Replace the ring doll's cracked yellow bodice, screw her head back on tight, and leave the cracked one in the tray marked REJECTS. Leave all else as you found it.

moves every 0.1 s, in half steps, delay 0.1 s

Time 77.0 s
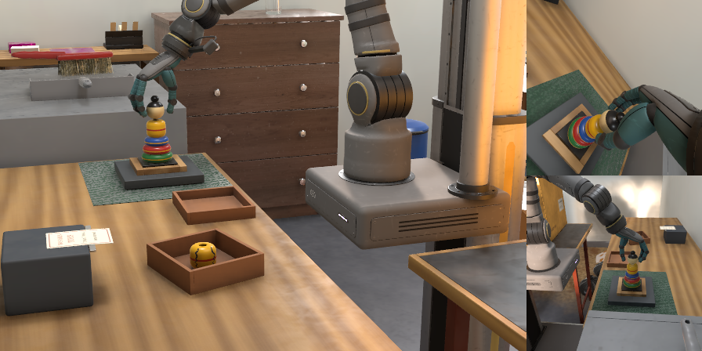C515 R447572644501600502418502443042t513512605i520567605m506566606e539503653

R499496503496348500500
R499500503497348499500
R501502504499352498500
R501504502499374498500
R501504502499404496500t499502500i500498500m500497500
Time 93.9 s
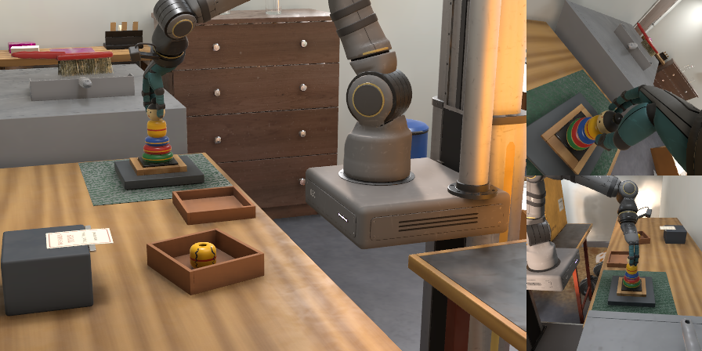C515 R447572644501600499441501581043t513511605i520567605m505567605e537502642

R500500500501376502500
R499498503501388502500
R497496503500396504500
R496496506500402504500
R493494505498402505500
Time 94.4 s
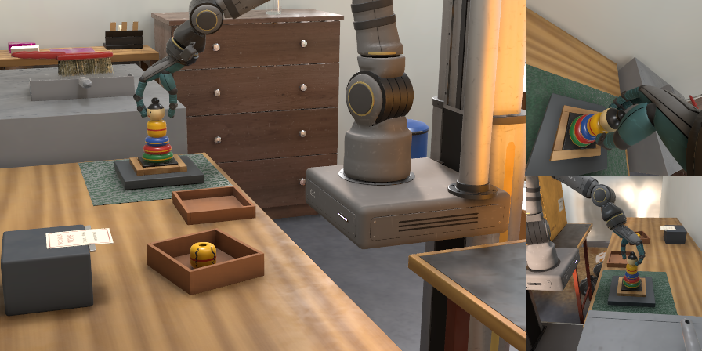C515 R448573644502600501401502514042t513512605i520567605m505567605e547499637

R493496505497390503500
R494496500496376501500
R493496499496362501500e445532610
R495496498496354501500
R496496501496350501500
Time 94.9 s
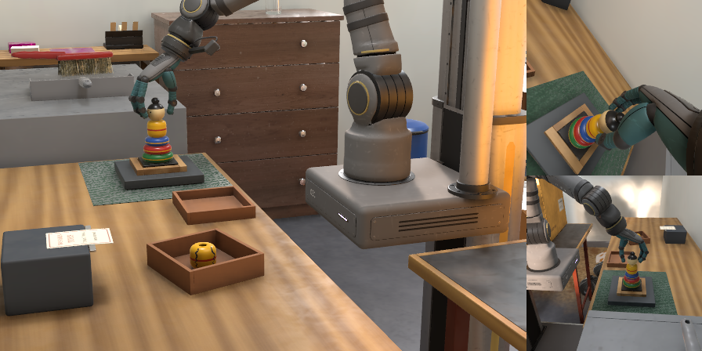C515 R447573644501600501423502436042t513512605i520567605m505567605e539503652

R499496503496348501500
R500498504497348499500
R500502504497350499500
R500504504499372498500
R501504502499400498500t500502500i500498500m500498500
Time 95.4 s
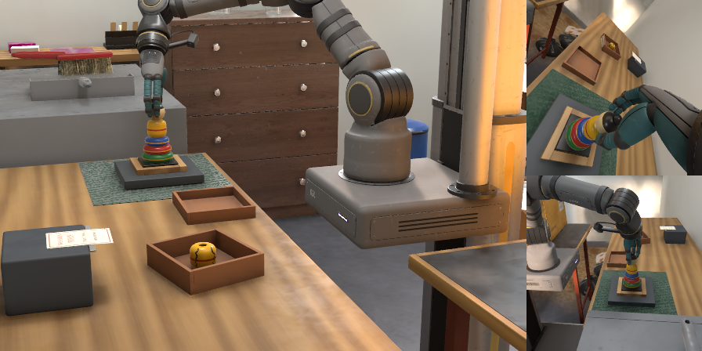C515 R447572644499600500514500401042t513512605i520567605m505567605e518520667

R501502502501436497500t500505500i500495500m500495500
R500500500501464497500m500495500
Rt500505500i500495500m500495500
R500500500t500505500i500495500m500495500
Ri500495500m500495500
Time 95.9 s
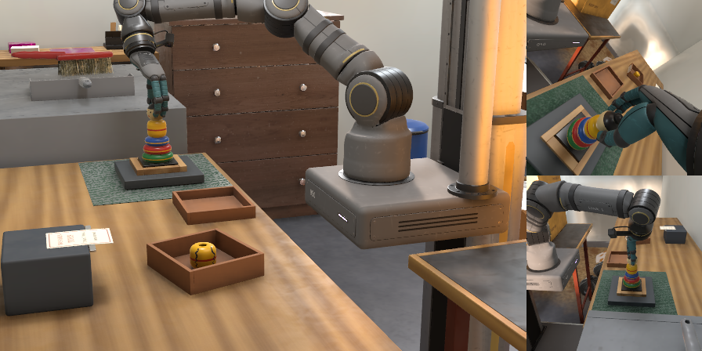C515 R447572644500600500542500409032t513517605i520561605m505561606e511526665

Rt500502500i500499500m500499500
Rt501510498i500496499m500496498
Rt501517495i499493498m500493497
R500500500500510500500t502520495i499491498m500491497
R500500500500538500500t502520495i499490498m500490497
R500500500500572500500
R500500500500604500500
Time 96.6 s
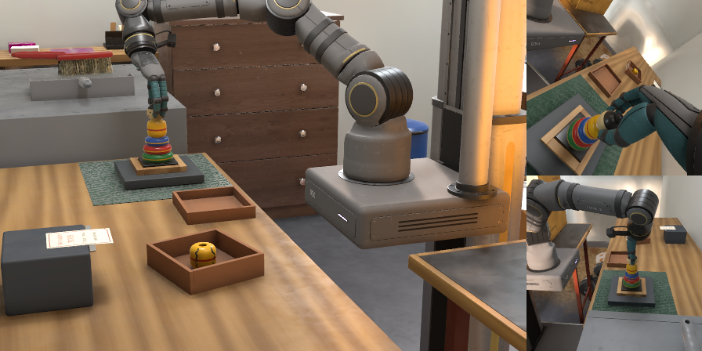C515 R447572644500600500527500404028t513519604i520559605m506560605e515523666

R500500500500626500500m499490497
R500500500500638500500
R500500500498642501500
R501500502498644501500
R501500502500644500500
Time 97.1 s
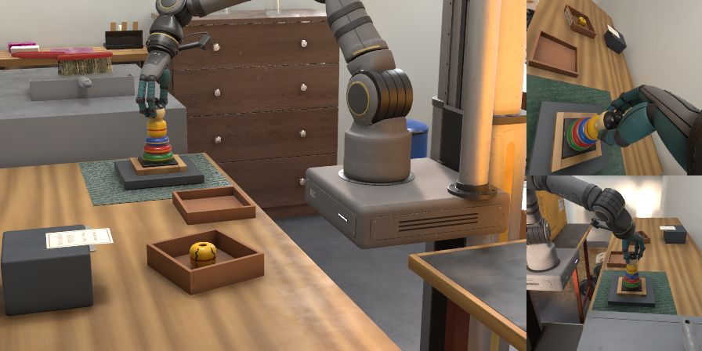C515 R447572644500600500441500419028t513519605i520559605m505559605e535506658

R501502502500644500500
R501502502501638502500
R501500502501626502500
R501500502501612502500
R500500500501602502500
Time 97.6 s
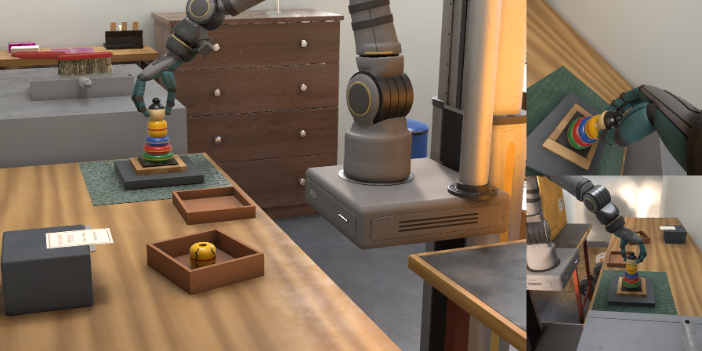C515 R447572644501600500400501498028t513519605i520559605m505560605e546499639

R499502498501598502500
R497502499503600501500
R497500499503602501500
R496500501503604501500
R496500501503596503500
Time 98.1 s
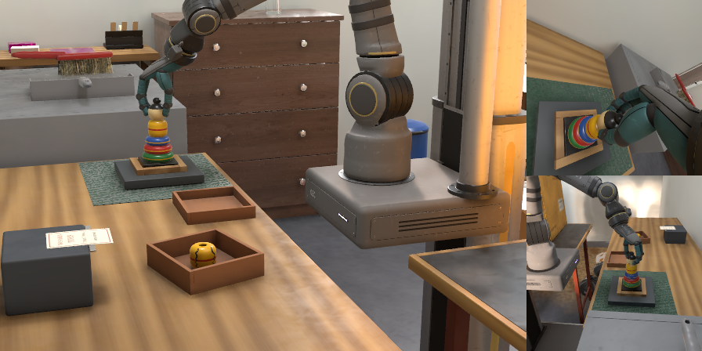C515 R447572644501600499421502561028t513519605i521560605m505560605e543500639

R498500501504584500500e439518531
R498500501504562500500
hold
hold
hold
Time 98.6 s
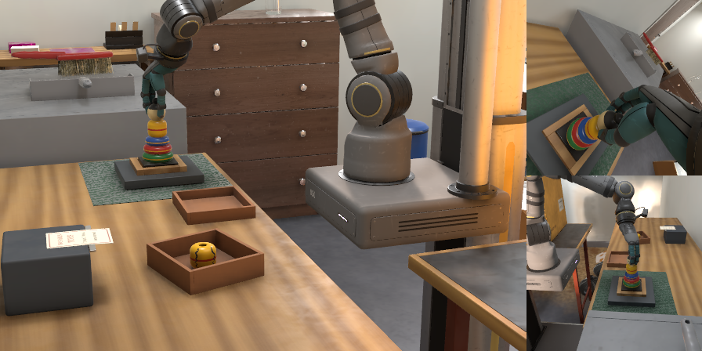C515 R447572644500600500451500587028t513519605i521560605m505560605e535503643

R501500502500502500500
hold
hold
R498500501500512500500t503522493i498488497m500489496
R498500501500522500500t503528490i497485496m500486495
R498500501500532500500t503529489i497485495
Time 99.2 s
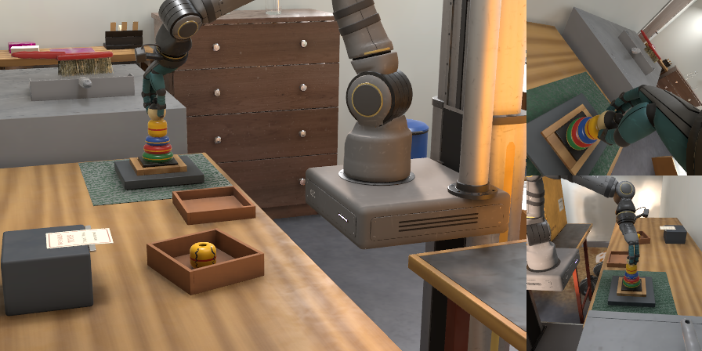C515 R447572644500600500456500590028t513519604i520559605m505560605e533503643

R500500500500536500500t504530489i497484495m500484495
R500500500500538500500
R500500500500538500500
R500502500500536500500
R500502500500536500500
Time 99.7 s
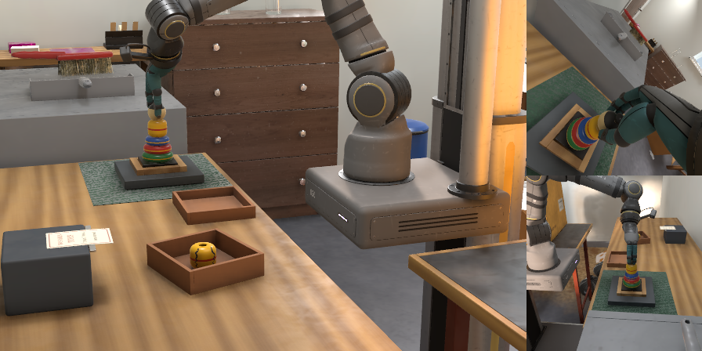C515 R447572644500600500479500598028t512520605i520559605m505560606e527506643

R500502500500536500500
R500502500499538498500
R500502500499538498500
R500502500499538498500
R500502500502536499500
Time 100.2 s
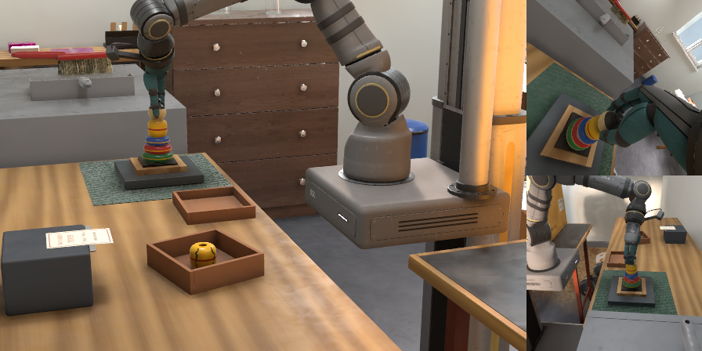C515 R447572644500600500504500600028t510520604i520559605m506560606e521509643

R500502500500536500500t509530488m499484493
R500502500500536500500
R500502500500538500500e469524504
R500502500500538500500
R500500500500536500500
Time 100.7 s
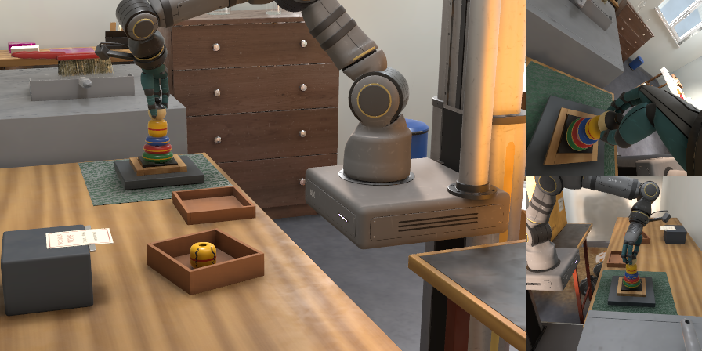C515 R447572644500600500528500596028t509520604i520559605m506560605e515513643

R502500499500528500500t511530489i498484495
hold
hold
R500500500500496500500t513530489m498483494
hold
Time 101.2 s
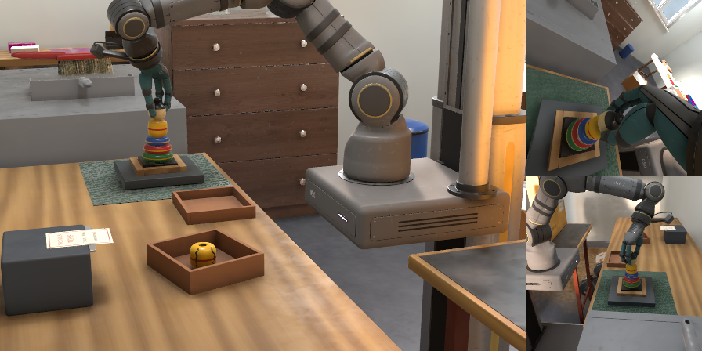C515 R447572644500600500538500592027t509520604i520559605m506560605e513515643

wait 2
Rt513531488i497484495
Rt508518495i498491498m500491497
Rt501502500i500499500m500499500
Rt500499500i500501500m500501500
Rt500499500i500502500m500502500
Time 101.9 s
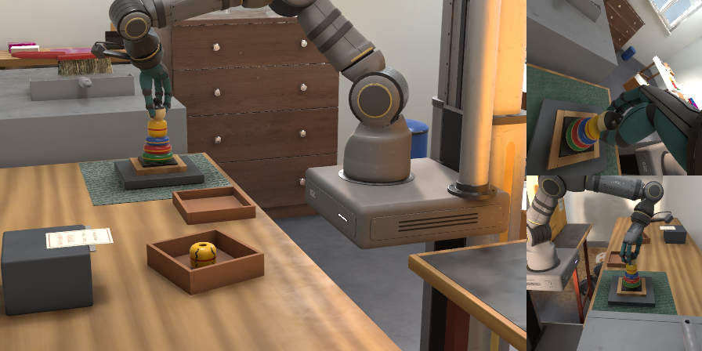C515 R447572644500600500536500593030t509518604i521560605m505561606e514515643

Rt500499500i500502500m500502500
Rt500498500i500502500m500503500
Rt501492500i500507500m500507500
Rt503492500m500505500
Rt503495500i499504500
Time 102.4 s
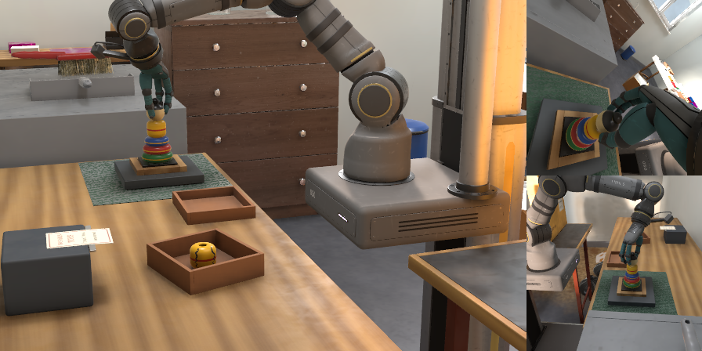C515 R447572644500600500537500593040t510513605i521565605m505566606e513515643

Rt502499500
R500492500t501497500i500503500m500504500
R500480500t501495500i500506500m500506500
R501458502500496500500
R504434500500488500500
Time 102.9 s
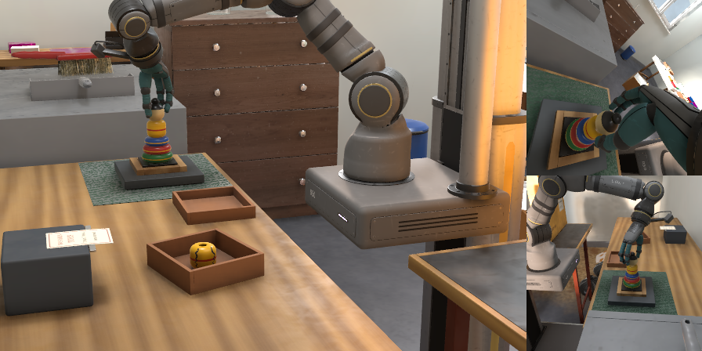C515 R447571644500600500536500593052t512507605i520571605m505572606e514514643

R517418500500480500500
R538418498500474500500
R552430496499472498500
R552448496499476498500
R542466496499482498500
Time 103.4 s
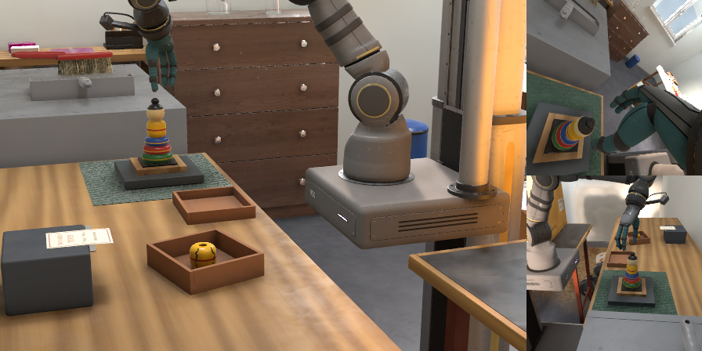C515 R453557644500600500522500597056t513505604i520573605m506573606e525506641

hold
hold
R503498501
hold
hold
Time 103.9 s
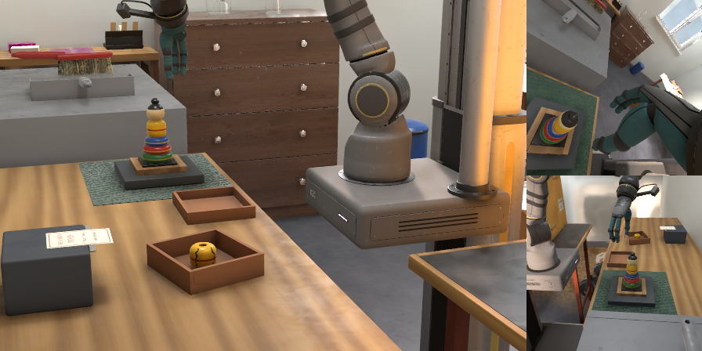C515 R457553643500600500517500599056t513505604i520573605m506573606e530504640

hold
hold
hold
hold
hold
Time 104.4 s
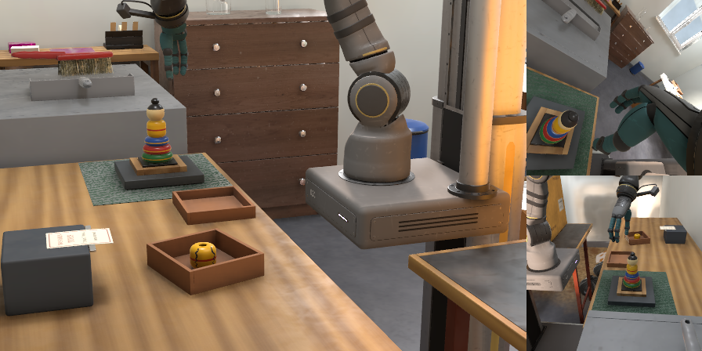C515 R457553643500600500517500599056t513505604i520573605m506573606e530504640

hold
hold
hold
hold
hold
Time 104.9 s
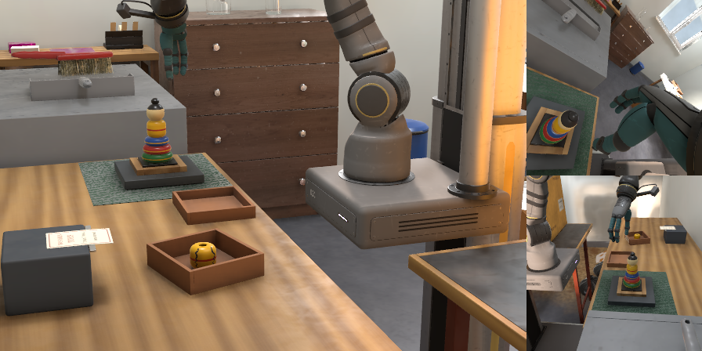C515 R457553643500600500517500599056t513505604i520573605m506573606e530504640

done
